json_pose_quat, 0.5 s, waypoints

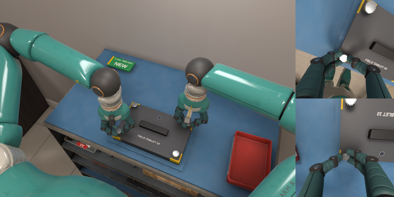R 472 -105 54, -1 0 -100, -11 99 0, 8, tips 0 -13 145, 12 11 146, -12 13 147. L 358 94 54, 1 0 -100, 37 -93 1, 8, tips 0 13 145, 12 -13 147, -12 -12 146. Base. Camera 64 -163 700, 55 27 -79, 41 -91 -4
{"right": {"position": [0.472, -0.105, 0.054], "rotation": [0.005, 0.055, -0.998, -0.001], "gripper": 0.008, "thumb": [0.000, -0.013, 0.145], "index": [0.012, 0.011, 0.146], "middle": [-0.012, 0.013, 0.147]}, "left": {"position": [0.358, 0.094, 0.054], "rotation": [0.002, 0.982, 0.191, 0.005], "gripper": 0.008, "thumb": [0.000, 0.013, 0.145], "index": [0.012, -0.013, 0.147], "middle": [-0.012, -0.012, 0.146]}, "base": [0.000, 0.000, 0.000]}

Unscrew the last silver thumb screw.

{"right": {"position": [0.476, -0.103, 0.055], "rotation": [0.003, 0.593, -0.805, -0.001], "gripper": 0.000, "thumb": [0.000, 0.000, 0.139], "index": [0.012, 0.001, 0.142], "middle": [-0.012, 0.002, 0.142]}, "left": {"position": [0.360, 0.097, 0.054], "rotation": [0.005, 0.716, 0.698, 0.001], "gripper": 0.000, "thumb": [0.000, -0.002, 0.138], "index": [0.012, 0.000, 0.142], "middle": [-0.012, -0.002, 0.142]}}
